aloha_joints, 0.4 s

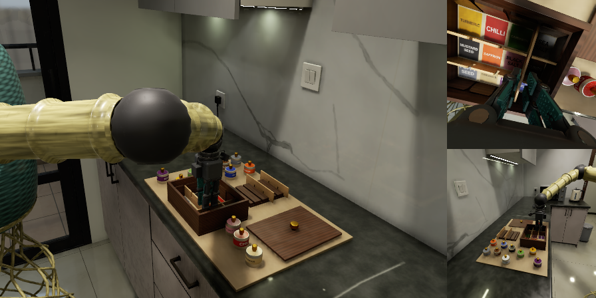R joints 105 37 63 111 95 70 -125, 678 -100 82, 0 0 -100, 27 -96 0, 16. Torso joints 716. Base. Camera 458 -1013 656, 26 88 -39, 96 -27 3
[1.831, 0.653, 1.103, 1.946, 1.661, 1.214, -2.186, 0.14, 0.716, 0.000, 0.000, 0.000]

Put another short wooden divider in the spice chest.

[1.852, 0.569, 1.141, 1.813, 1.747, 1.251, -1.904, 0.14, 0.715, 0.000, 0.000, 0.000]
